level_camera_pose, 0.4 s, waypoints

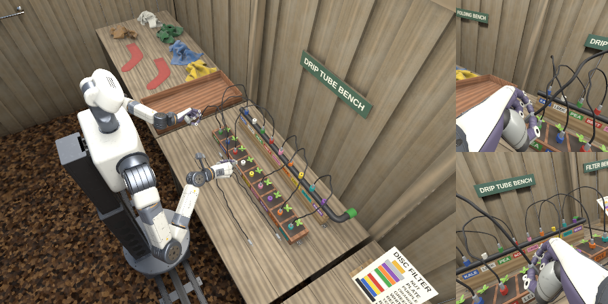R -2 1185 844, 28 52 81, 96 -24 -17, 1, tips 18 35 106, 18 57 108, 7 45 63, -10 43 56, -22 42 50. L -159 1183 1110, 84 52 -16, -32 24 -92, 1, tips 18 -35 106, 20 -57 108, 6 -45 62, -10 -43 56, -22 -42 50. Base. Camera 2204, -1 80 60, 100 1 0
R499796461528552581596476483001t500500500i500500500m500500500r500500500l500500500 L460796528584552484468524408001t500500500i500500500m500500500r500500500l500500500 B500500500

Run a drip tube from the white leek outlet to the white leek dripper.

R499796461528553580596476483000t501512494i503486491r500499500l501499500 Lt501487493i501513491m500501501 B501445502
